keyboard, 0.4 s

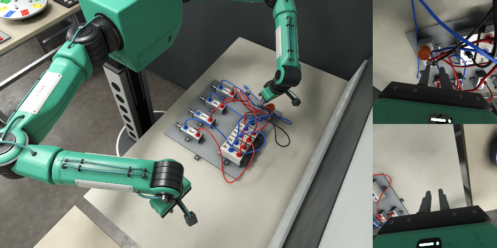R -43 743 218, 2 100 0, -69 1 -72, 20. L 340 841 702, -14 96 23, -86 0 -51, 25. Base. Camera 956, 0 82 57, 100 1 0

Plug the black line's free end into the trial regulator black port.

L> a2 f21 w5
